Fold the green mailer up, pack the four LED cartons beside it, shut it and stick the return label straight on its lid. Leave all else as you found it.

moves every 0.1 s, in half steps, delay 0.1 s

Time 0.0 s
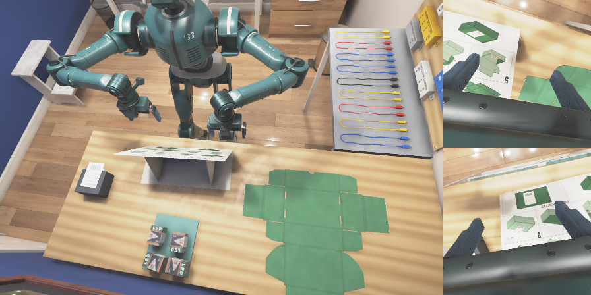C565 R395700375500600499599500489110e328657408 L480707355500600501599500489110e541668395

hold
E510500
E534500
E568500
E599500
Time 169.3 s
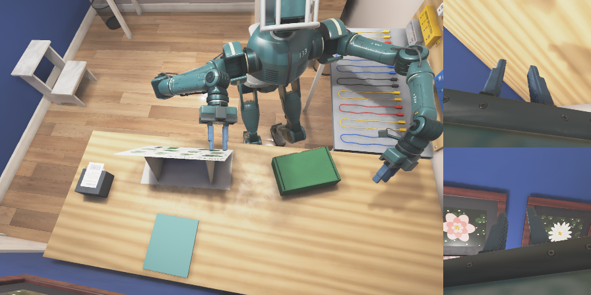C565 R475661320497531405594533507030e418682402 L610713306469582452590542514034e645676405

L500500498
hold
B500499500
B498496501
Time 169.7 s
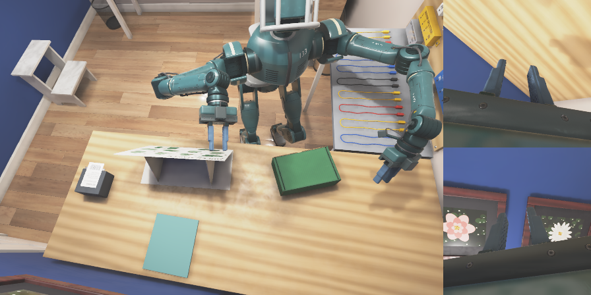C565 R475661320497531405594533507030e418682402 L610712306470582450590541513034e645676405

B494491501
B490484502
L498498502500502500500 B486478503
B483472503
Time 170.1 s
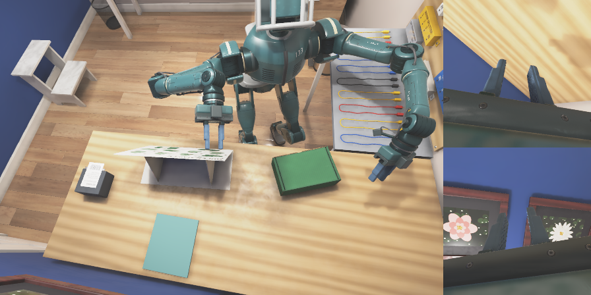C565 R470661322497531405594533508030e414682403 L606713308470582450590541514034e641676407

B480469503
B479466504
B479465505
B479466504
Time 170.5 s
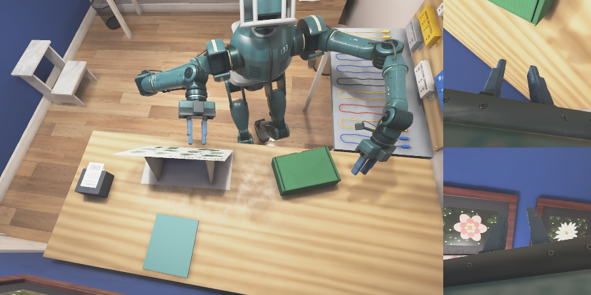C565 R456661327498531405594533509030e401682407 L592713315470582450590541514034e628676414

B480468504
B482471504
B485475503
B488480502
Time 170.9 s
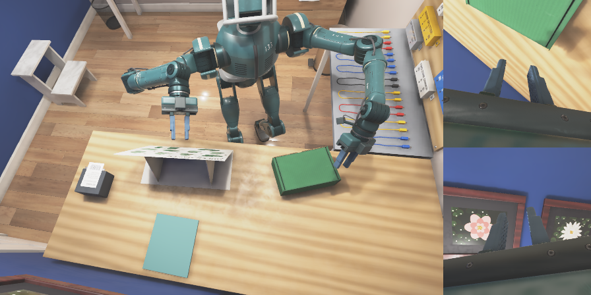C565 R443661332499531405594533510030e386682411 L579712321471582450590541515034e613676421

B491486502
B495493501
hold
hold
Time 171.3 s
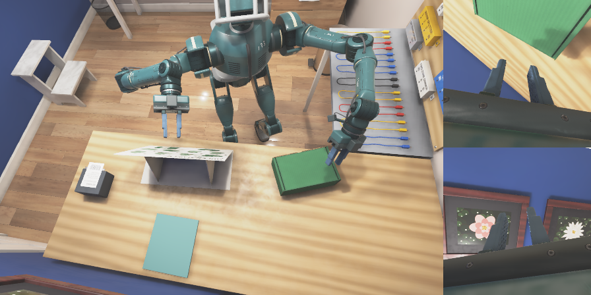C565 R438661333500531405594533510030e379682413 L574712323471582450590541515034e606676424

hold
hold
hold
hold
R502504500502498498500
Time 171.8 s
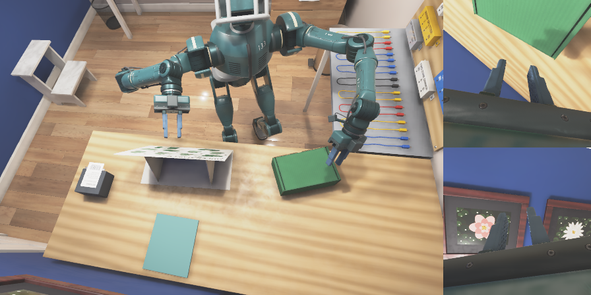C565 R438661333500531405594533510030e379682413 L574713323471582450590541515034e606676424

R504508500504496496500
R504514500506496492500
R508520500510494488500
R510524500512492486500
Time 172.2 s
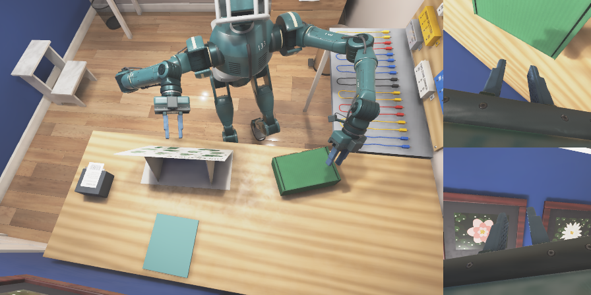C565 R439663333503534406595528514030e379683413 L574713323471582450590541515034e606676424

R514526502514488482500
R516530504516488478500
R518532506518486474500
R522530508520486470500e490510514
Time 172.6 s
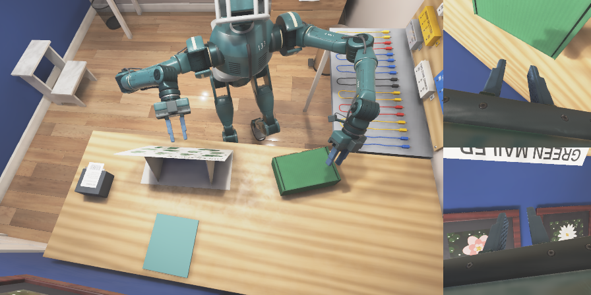C565 R442669334517543411596512524030e378685415 L574713323471582450590541515034e606676424

R524528512522486466500e490508516
R524524514524484460500e488514518
R524518516524484456500e488514520
R524512518524486450500
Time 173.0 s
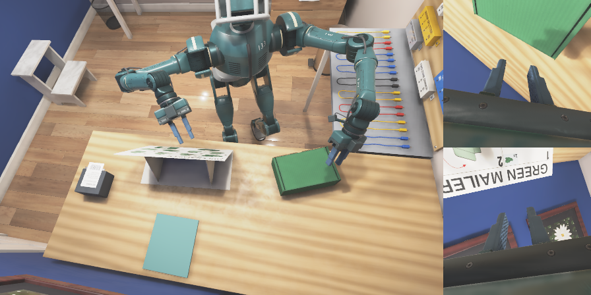C565 R447675336539549422592482535030e375688418 L574713323471582450590541515034e606676424

R524502522526488446500
R518492520528490442500
R510478518529492436500
R502466514529494430500
